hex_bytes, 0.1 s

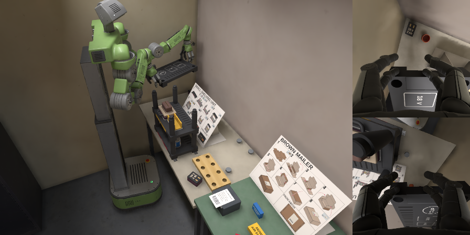R -186 924 1599, 21 96 18, -66 1 75, 54, tips 19 -35 146, 18 35 146, -18 36 147, -18 -36 147. L 68 914 1952, 0 100 0, 66 0 -75, 55, tips 18 36 147, 18 -35 147, -18 -36 147, -18 35 147. Base. Camera 2022, -2 62 78, 100 3 0

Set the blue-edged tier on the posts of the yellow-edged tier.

80080080080080080091B8008008008008008008008008008008008008058038038008008008F18008008008008008008008008008008008007D07EB808
